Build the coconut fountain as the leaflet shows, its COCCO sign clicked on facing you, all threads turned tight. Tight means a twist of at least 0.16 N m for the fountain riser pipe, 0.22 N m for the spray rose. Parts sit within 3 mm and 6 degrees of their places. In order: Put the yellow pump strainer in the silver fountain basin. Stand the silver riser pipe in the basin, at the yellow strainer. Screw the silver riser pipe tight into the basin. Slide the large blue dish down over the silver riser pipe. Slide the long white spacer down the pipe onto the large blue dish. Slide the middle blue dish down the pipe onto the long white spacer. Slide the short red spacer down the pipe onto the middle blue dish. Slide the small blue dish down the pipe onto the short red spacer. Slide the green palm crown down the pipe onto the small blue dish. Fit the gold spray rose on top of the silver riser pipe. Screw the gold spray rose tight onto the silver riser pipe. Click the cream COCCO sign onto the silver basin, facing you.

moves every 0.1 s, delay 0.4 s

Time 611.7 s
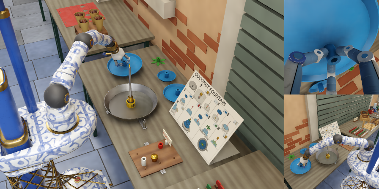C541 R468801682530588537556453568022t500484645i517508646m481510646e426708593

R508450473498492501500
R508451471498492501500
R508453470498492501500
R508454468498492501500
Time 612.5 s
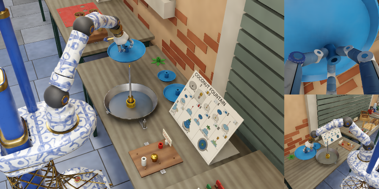C541 R474759659519590538539457581021t500484645i517508646m481510646e434674566

R506466455498493501500
R505469453498493501500
R505472451498493501500
R506477449498493501500
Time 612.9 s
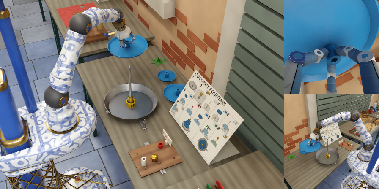C541 R477742642515591538532459586021t500484645i517508646m481511646e433663550

R506484446498493501500
R506491445498493501500
R506503449498493501500t500510495i479495490
R506514455498494501500
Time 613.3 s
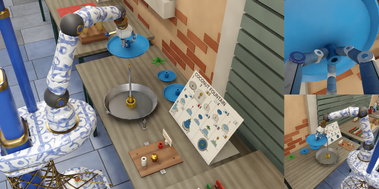C541 R479732623511592538524461589021t500484645i517508646m481511646e426656534

R505519469498496501500
R503518484499497500500
R501512495
R500504499
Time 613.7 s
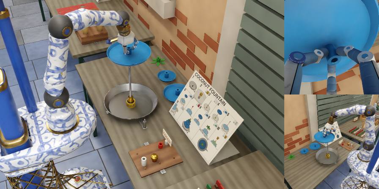C541 R482734599506593537515463592021t500484645i517509646m481511646e419653526

hold
hold
R500500500
R499503499
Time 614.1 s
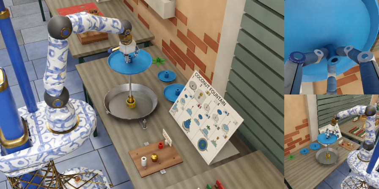C541 R482738597505593537513463592021t500484645i517509646m481511646e419653525

R499505499m521491489
R499505499
R499505499
R499504499
R499504499500500499500t501509496i479496490
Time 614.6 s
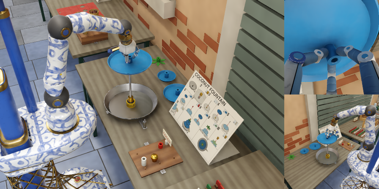C541 R482739597505593537513463592021t500484645i517509646m481511646e420653525

R499505499
R499505499
hold
hold
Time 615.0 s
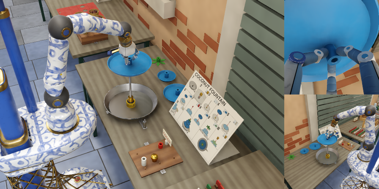C541 R481742597505593537513463592021t500484645i517509646m481511646e420653525

R500505500
R500513500501500500500
R500521500502500500500
R499527499503500500500
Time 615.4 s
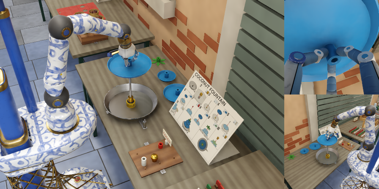C541 R481744596506593536513463592021t500484645i517509646m481511646e420653525

R499534500507499500500t501508496i478495488
R500539500510499499500
R500541500508500499500
R500541500505500500500i479495490
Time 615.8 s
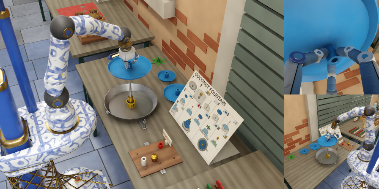C541 R481750596506592538513461591021t500484645i517509646m481511646e423654526

R500541501e539516495
R500542501e541519495
R500541501t501508497i478494488m522492488
R500541501
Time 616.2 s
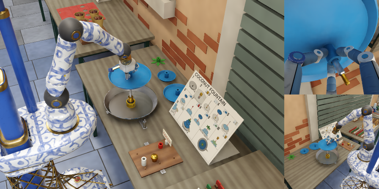C541 R481767596506588548512452587022t500484645i516509646m481511646e435657525

R500539501
R500535502
R500528501
R500519501
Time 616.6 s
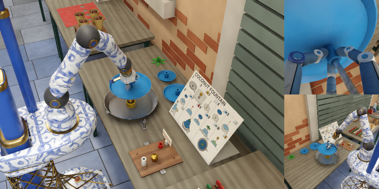C541 R481785596506587549512451586022t500484645i517509646m481511646e452667524

R500510501
hold
Rt501507498i479495490m523492488
R500501502
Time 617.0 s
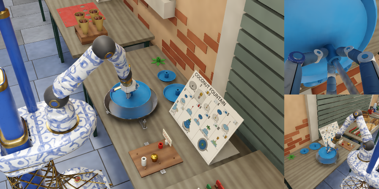C541 R481799596506587549512451586022t500484645i517509646m481511646e464676522

Rt500505499i485495493m518493492
Rt500501500i494498498m506497498
Rt500499500i500500499m499500500
R500500502t500498500i501500500
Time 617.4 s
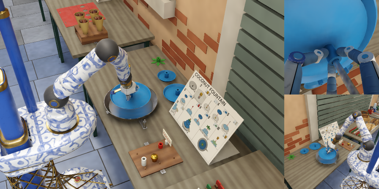C541 R481800596506587549512451586022t500485645i517510646m481512646e464677522

Rt500498500i501501500m499501500
Rt500498500i501501500m499501500
R500498501t500494500i504503500m496503500
R500488500t500491501i504503500
R500477496500501500500t500490501i504502500m498501499
R501469484500506499500t500495501m500499499
R502466470501512500500t500499501m501499500
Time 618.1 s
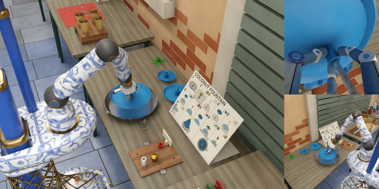C541 R481800596506587549512451586028t500481645i519511646m478513647e464677522

R504469460501515500500
R507475454501517500500
R510483452500518500500
R512489451500518500500
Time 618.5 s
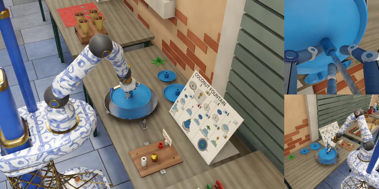C541 R481787589511587549519450584039t500472646i523513646m476514646e452666517

R514496451500518501500
R516502450500518501500
R518508451499517500500
R518512452499517500500
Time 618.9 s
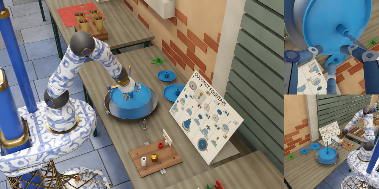C541 R485779571522586545538449578038t500473647i523514646m476514647e438659505

R516514452499516500500
R514514450499516500500
R511514450499515500500e498513467
R508514450499515500500e496515466
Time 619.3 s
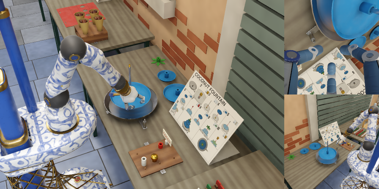C541 R494782547534586537559450563038t500473647i523514646m476514647e436661494

R506513449500516500500e493514468
R504513450500518500500
R502513450499518500500
R501513450499518500500
